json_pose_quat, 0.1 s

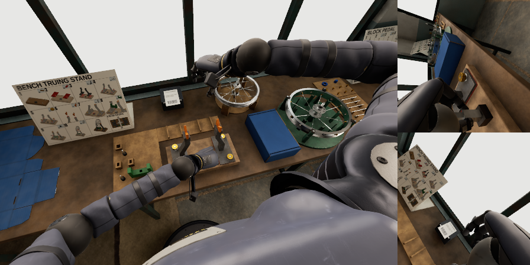R 499 -240 379, 21 6 -98, 94 25 21, 35, tips 15 12 125, 15 81 125, 6 43 74, -10 40 66, -21 39 60. L 377 -200 86, 51 -12 -85, 24 97 1, 2, tips 15 -34 124, 16 -58 126, 7 -45 62, -10 -43 56, -22 -42 51. Base. Head -27 57. Camera 111 -31 775, 49 -25 -84, -45 -89 0
{"right": {"position": [0.499, -0.240, 0.379], "rotation": [0.064, 0.606, 0.788, 0.087], "gripper": 0.035, "thumb": [0.015, 0.012, 0.125], "index": [0.015, 0.081, 0.125], "middle": [0.006, 0.043, 0.074], "ring": [-0.010, 0.040, 0.066], "little": [-0.021, 0.039, 0.060]}, "left": {"position": [0.377, -0.200, 0.086], "rotation": [0.268, 0.118, 0.956, -0.029], "gripper": 0.002, "thumb": [0.015, -0.034, 0.124], "index": [0.016, -0.058, 0.126], "middle": [0.007, -0.045, 0.062], "ring": [-0.010, -0.043, 0.056], "little": [-0.022, -0.042, 0.051]}, "base": [0.000, 0.000, 0.000], "head": [-0.470, 0.991]}

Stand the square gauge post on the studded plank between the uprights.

{"right": {"position": [0.500, -0.240, 0.378], "thumb": [0.015, 0.012, 0.124], "middle": [0.006, 0.044, 0.073]}, "left": {"position": [0.377, -0.199, 0.076], "rotation": [0.265, 0.118, 0.957, -0.025], "gripper": 0.000, "thumb": [0.022, -0.066, 0.110], "index": [0.023, -0.026, 0.109], "ring": [-0.010, -0.043, 0.055]}, "head": [-0.468, 0.991]}
